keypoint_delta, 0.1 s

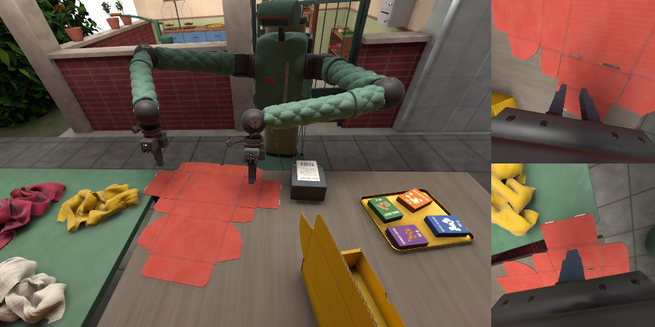R -377 545 693, -3 99 -16, 18 16 97, 0. L -10 564 596, -7 90 -42, 17 43 89, 26. Base. Camera 635, -4 63 77, 100 6 0

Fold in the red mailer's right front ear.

R506484536507504526507500526 L490520576490478446492460458 B500500500
